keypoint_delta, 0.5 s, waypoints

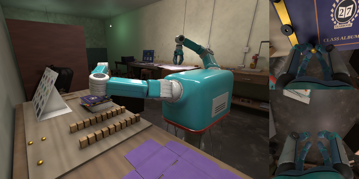R 405 137 1228, 1 100 0, -15 0 99, 28, tips 0 -21 123, 21 0 123, 0 21 124, -21 0 123. L -213 331 887, 2 100 0, -98 2 21, 14, tips 0 13 123, 14 0 123, 0 -14 123, -13 0 123. Base. Camera 410, 0 30 95, 100 1 0

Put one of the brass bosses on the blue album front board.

R500500500500499496499499504t500500500i500500500m500499500r500500500 L500495499494500502504500500t500504499i502500499m500498499r498500499 B500500500
